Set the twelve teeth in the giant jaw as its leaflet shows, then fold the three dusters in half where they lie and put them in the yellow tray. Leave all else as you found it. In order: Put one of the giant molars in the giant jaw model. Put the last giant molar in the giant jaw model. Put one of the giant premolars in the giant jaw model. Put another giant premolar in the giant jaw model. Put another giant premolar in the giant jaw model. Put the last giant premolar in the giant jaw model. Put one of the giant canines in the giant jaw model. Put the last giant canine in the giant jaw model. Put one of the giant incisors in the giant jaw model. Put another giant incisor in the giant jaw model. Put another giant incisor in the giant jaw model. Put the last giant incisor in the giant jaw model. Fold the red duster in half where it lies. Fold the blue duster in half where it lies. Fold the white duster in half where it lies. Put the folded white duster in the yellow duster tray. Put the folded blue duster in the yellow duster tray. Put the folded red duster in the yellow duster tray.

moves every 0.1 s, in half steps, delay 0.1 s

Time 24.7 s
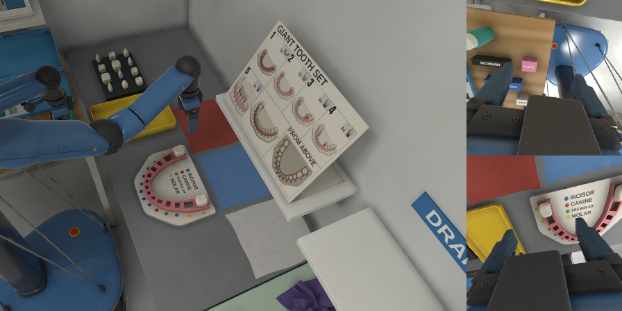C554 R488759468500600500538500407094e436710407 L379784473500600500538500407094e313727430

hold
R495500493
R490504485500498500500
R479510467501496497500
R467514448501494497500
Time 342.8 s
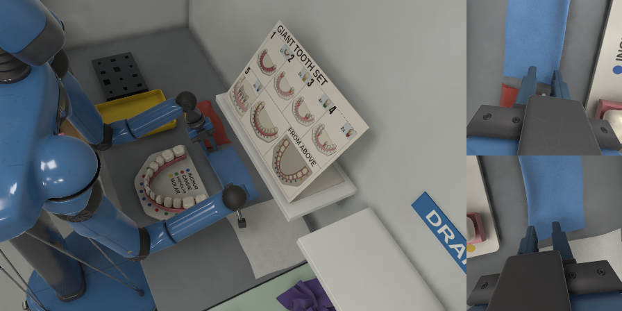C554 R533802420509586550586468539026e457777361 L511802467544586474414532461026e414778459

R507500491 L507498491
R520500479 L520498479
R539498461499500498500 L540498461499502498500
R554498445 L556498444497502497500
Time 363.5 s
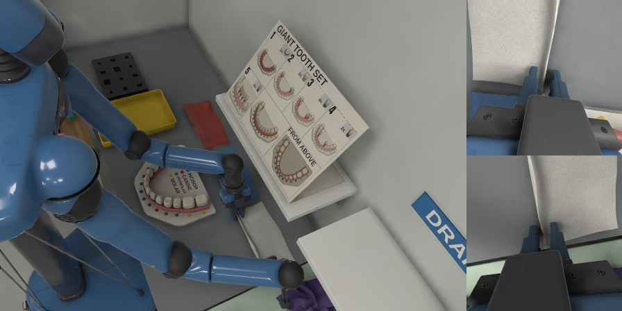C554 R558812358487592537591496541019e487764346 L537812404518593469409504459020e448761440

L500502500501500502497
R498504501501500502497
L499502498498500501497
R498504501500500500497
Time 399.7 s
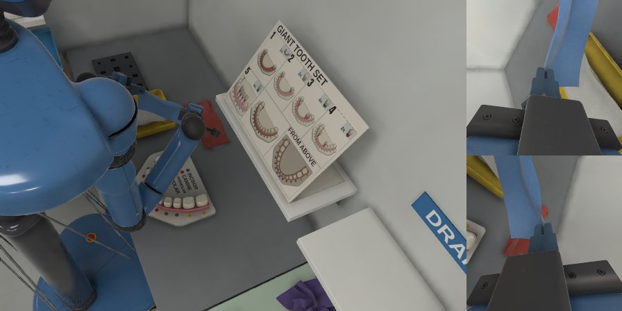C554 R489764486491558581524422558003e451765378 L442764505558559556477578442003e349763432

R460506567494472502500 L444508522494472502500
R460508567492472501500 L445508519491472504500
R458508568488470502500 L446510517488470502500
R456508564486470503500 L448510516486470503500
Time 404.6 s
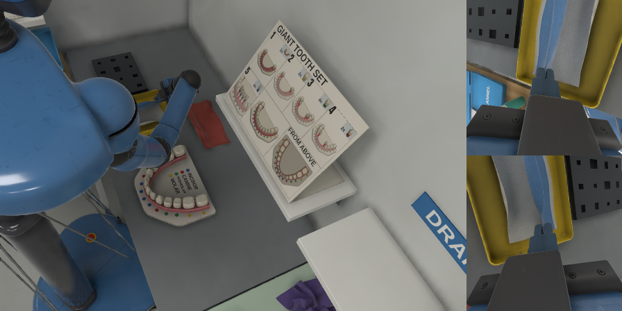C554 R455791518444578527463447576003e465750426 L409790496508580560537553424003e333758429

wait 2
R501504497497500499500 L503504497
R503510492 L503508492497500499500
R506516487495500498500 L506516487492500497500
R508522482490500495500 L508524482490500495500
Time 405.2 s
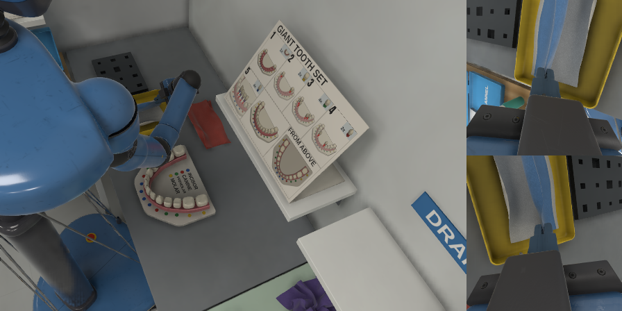C554 R455792517444579526463448577003e465750425 L410791495508580559538552424003e333758429

R509526479489500494500 L510528481490500495500
R510528481489500494500 L508528482490502495500
R509530484490500495500 L506528483489502494500
R507530484490500495500 L507530484489500494500
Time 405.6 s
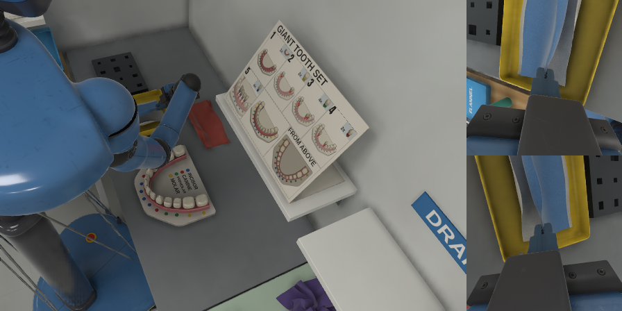C554 R457797513447582520461456581003e465750425 L411797492511584553539545420003e332758429

R507528484489500494500 L508528486490500495500
R506526487489500494500 L508526486490500495500
R505524490490500495500 L506524487490500495500
R505520490492500497500 L505520490490500495500
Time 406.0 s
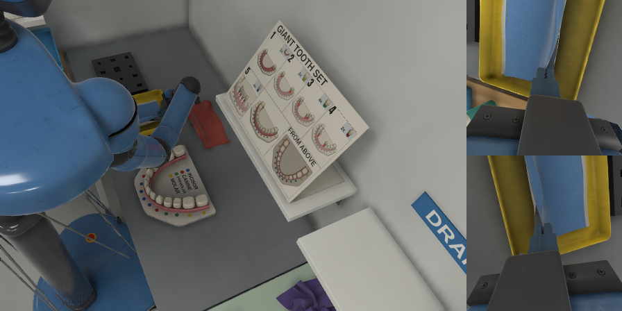C554 R458804510450586513460464584003e465750426 L413804488514588546541537416003e332758428

R503514492495500498500 L503514492
R502508495497500497500 L503506497497500499500
L501502497
hold
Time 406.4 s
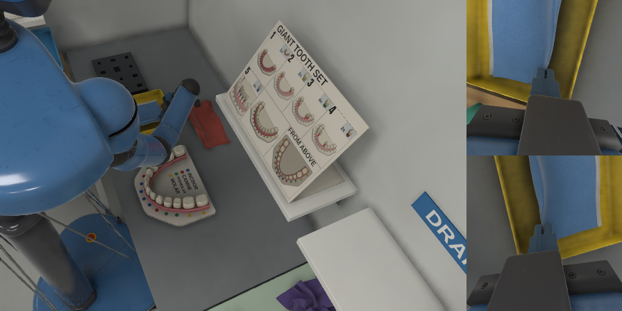C554 R459807508452587509459469586003e465749427 L414807487516590541542532415003e333758427

hold
hold
R500500500498500501521 L500500500500500500521
hold
hold
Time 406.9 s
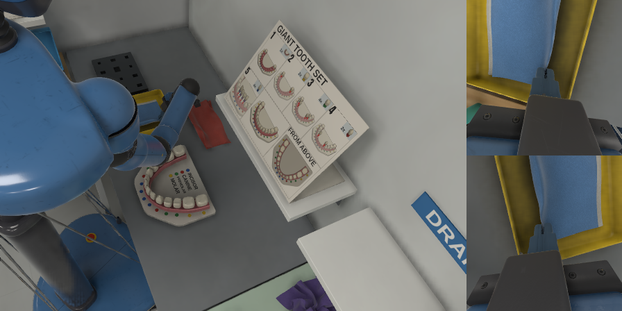C554 R459807508453588509459469586003e465749427 L414807487516590541542532415003e332758427

hold
hold
hold
hold
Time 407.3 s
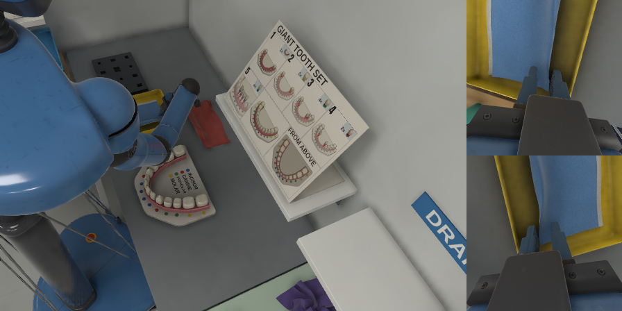C554 R459807508452588508459470586024e465749427 L414807487516590541542531415024e332758427

hold
R498496501502500499500 L500496500
R499494503 L499492503
R499488503502500499500 L499486503
R499480503504502499500 L499480503502500499500
R498476501505502496500 L499476503503500501500
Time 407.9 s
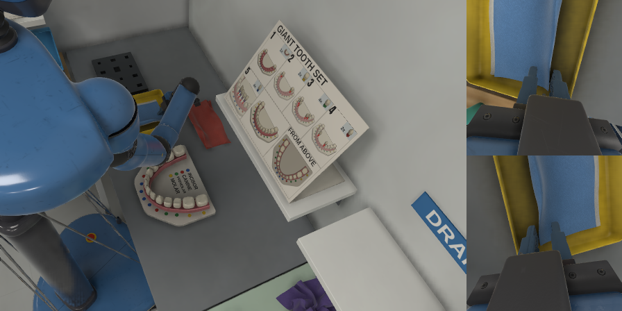C554 R459806509453588509459469586024e465749427 L414806487516590541541531415024e333758427

R498472501505502496500 L498472501
R498468501505504496500 L498468501503502501500
R500468500507506495500 L500466500503504501500
R500474500507506497500 L500474500503504501500
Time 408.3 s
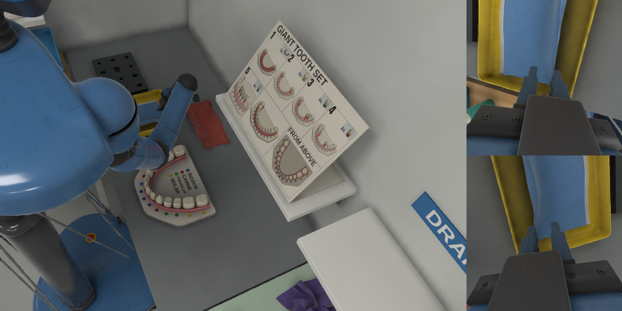C554 R459800509456589514460467585024e463751424 L413799487516589543541533415024e333758427

R500482500504504499500 L500484500
L500492500
hold
hold
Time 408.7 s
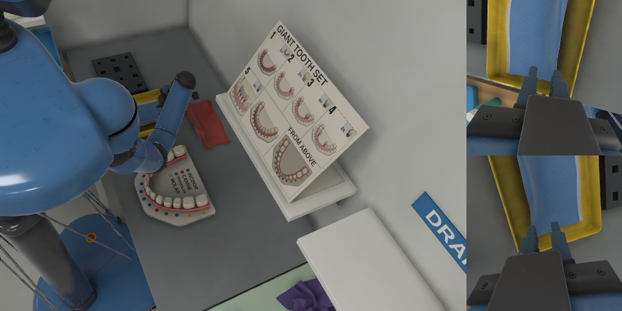C554 R459796509458589518462464585024e463753422 L413795487517589543539534415024e333758428

hold
R500496496502504499500 L507494506501504502500
R503490492504510499500 L518488512501508502500
R506486487507518495500 L532480522501514502500
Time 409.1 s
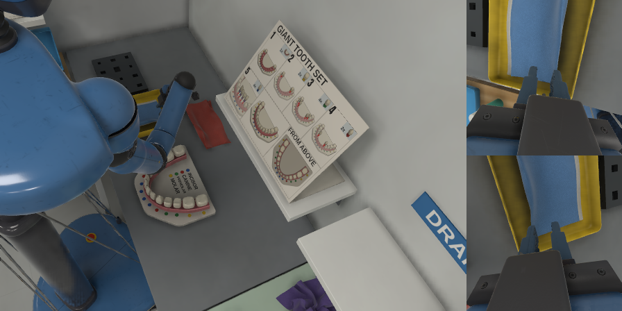C554 R459795509459589520464464586024e462753421 L415794488517589543537535414024e334758428

R507482480509524495500 L545476532501520504500
R510482477507528495500 L552476535500524504500
R512488476506528498500 L552482535500526504500
R516494475504528499500 L551490536501526504500
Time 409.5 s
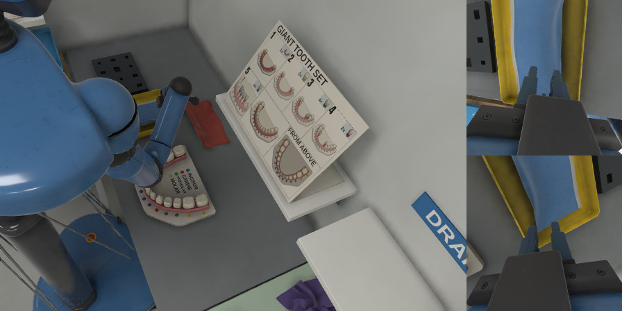C554 R461791504467589532479460589024e460758412 L425790495521589540522536409024e346762432

R518498476503528501500 L548496535501526502500
R523500476503530501500 L548498535499528503500
R530502478503530501500 L546498536499530503500
R534500478503530503500 L545498534499530503500
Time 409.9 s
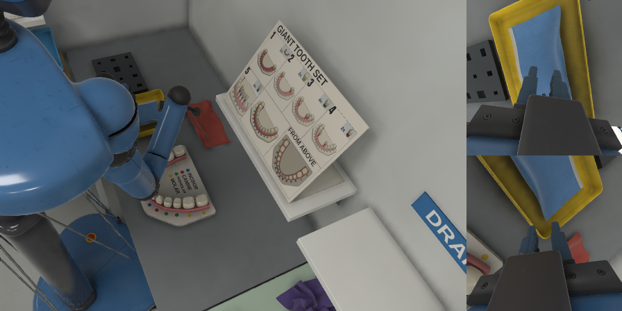C554 R466791499475588541500458591024e458761402 L436789504527590535501536407024e358765438

R539500478503530503500 L545500532501530502500
R540502480501530502500 L543500533501530502500
R540502482501530502500 L542498531499532503500
R538500483501530504500 L543498528499532503500
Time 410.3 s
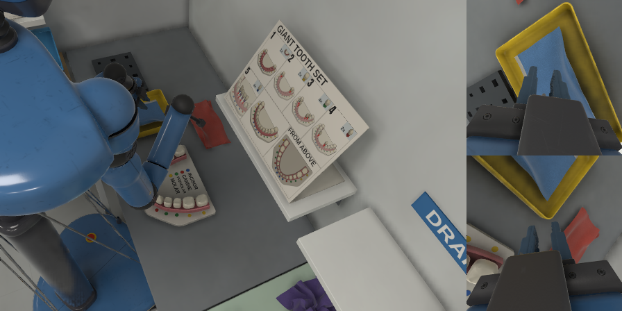C554 R474791494483587547522457587024e457763396 L446789511533590527478535409024e368765446

R536500482501530504500 L545500523501530502500
R534502482501528502500 L545500521499530503500
R535504484501530502500 L545502521500530504500
R533506485500530504500 L545504521500530504500
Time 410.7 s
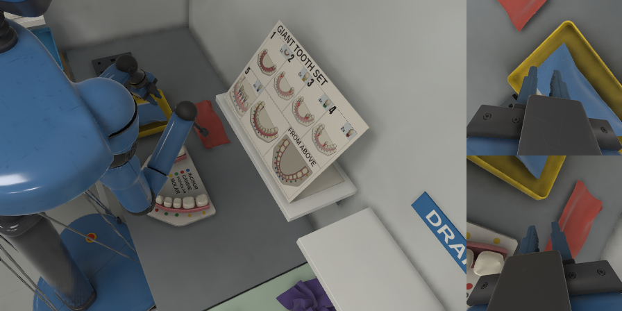C554 R483792490493586551542457580024e456764391 L456789517536592518456534417024e378764455

R533506485498530505500 L544506519497530503500
R534508487498530505500 L544508519495530504500
R532510488498530505500 L542512520496530506500
R532512488498530507500 L542514520497530508500
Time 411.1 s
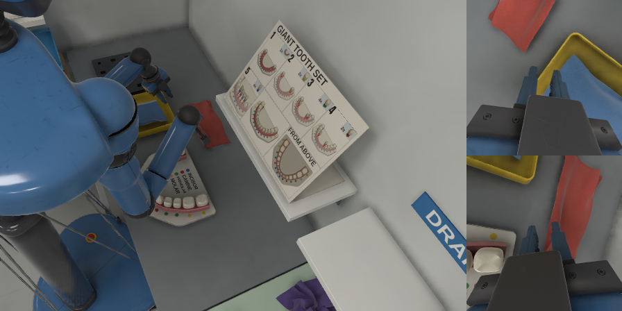C554 R490793487501586550562460568024e456764389 L466791521536593507436530429024e387760464

R534512487497528508500 L541514518497530508500
R534516487497526508500 L541516516497528508500
R532520488495526510500 L541520516495526508500
R534528487493524516500 L543532516492524512500
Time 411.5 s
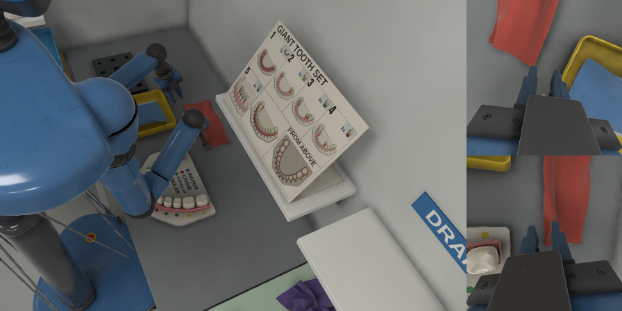C554 R498797485506588548577466553024e456764389 L475795525530595496420523445024e398754473

R532536490493522520500 L542542514491522516500
R525536492491516521500 L531542509491516516500
R516532496490508519500 L519536504492508514500
R508520499492504514500 L507524502495504508500
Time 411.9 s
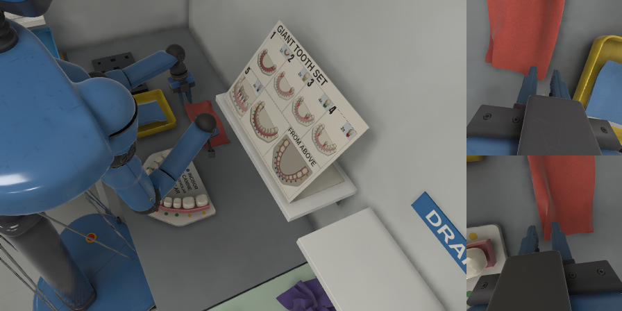C554 R504804483499591541588481543024e460763392 L483804528517597485411509456024e411742483

R502510499495502508500 L500510500498500505500
R500502500498500505500 L497504499
hold
hold
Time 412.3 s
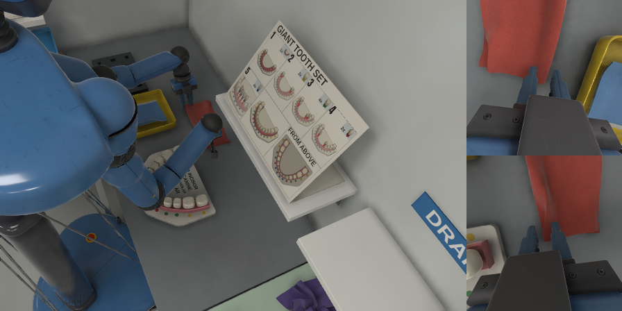C554 R505807483494592538590488543024e463762395 L483807528514598483410505456024e415737486

hold
R494502500499502503528 L500504500501504502500
R489506498498506505500 L500508500501506502500
R490508497498504505500 L500510500
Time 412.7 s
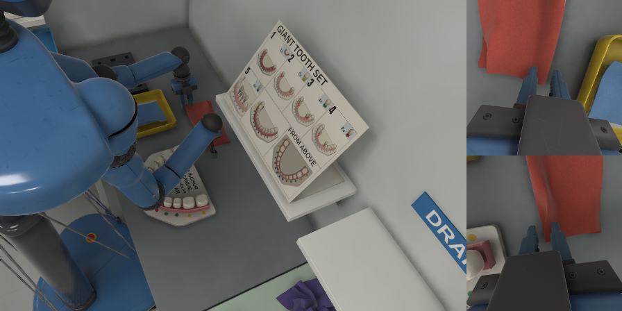C554 R504807483493592538590490542024e463762395 L484808528513598484409505458024e416736486

R492508497497500508500 L497514499499502503500
R495510498497500508500 L498514501
R497514499497500508500 L500512500499500503500
R499512498498500505500 L500510500
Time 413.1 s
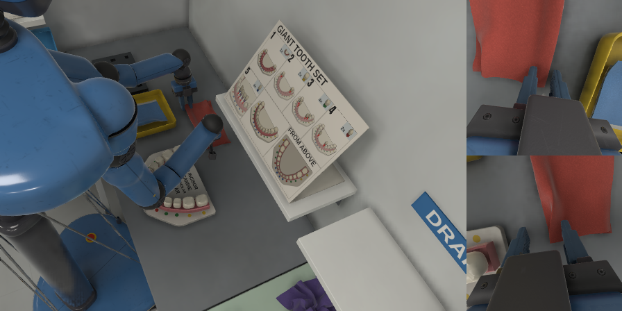C554 R502810482488593536591496541052e463762396 L483811528511598483409503459024e417734488

R499510498499500503500 L500508500
R500508500 L500506500
R500506500
R500504500 L500502500
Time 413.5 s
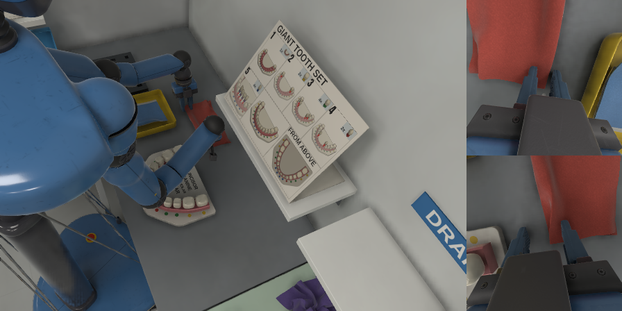C554 R502812482487593535591498541051e464762397 L483812528511598482409503459024e419732489

hold
R505504502
R508504503
R508504503
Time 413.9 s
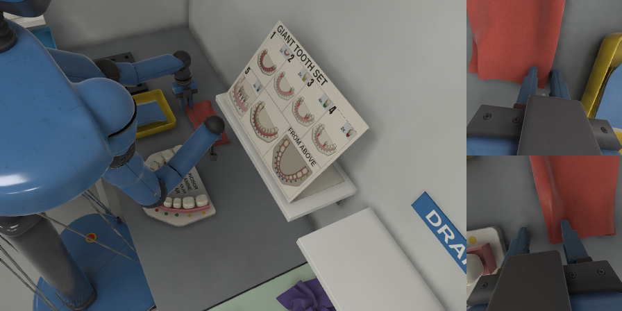C554 R503812482487593535591498541051e464762397 L483812528511598483409503459024e419732489

R508502505
R511502506
R510502505
R508502503
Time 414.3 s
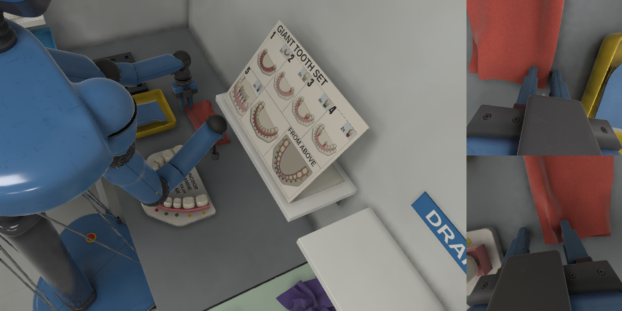C554 R505812483487593535591498541051e466761398 L483812528511598483409503459023e419732489

R506502504
hold
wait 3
R503502501
R506502504
